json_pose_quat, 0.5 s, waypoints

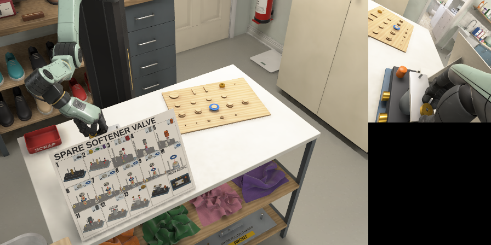R 667 271 155, 0 0 -100, -12 99 0, 23, tips 19 34 149, 31 76 150, 8 76 150, -13 51 68. Base. Camera 1536 791 1042, -73 -16 -66, -20 98 -1
{"arm": {"position": [0.667, 0.271, 0.155], "rotation": [0.001, 0.059, -0.998, 0.001], "gripper": 0.023, "thumb": [0.019, 0.034, 0.149], "index": [0.031, 0.076, 0.150], "middle": [0.008, 0.076, 0.150], "ring": [-0.013, 0.051, 0.068]}, "base": [0.000, 0.000, 0.000]}

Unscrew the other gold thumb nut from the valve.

{"arm": {"position": [0.665, 0.271, 0.154], "rotation": [-0.001, -0.344, -0.939, 0.002], "gripper": 0.034, "thumb": [0.019, 0.030, 0.148], "index": [0.031, 0.082, 0.150], "middle": [0.008, 0.082, 0.150], "ring": [-0.013, 0.049, 0.078]}}
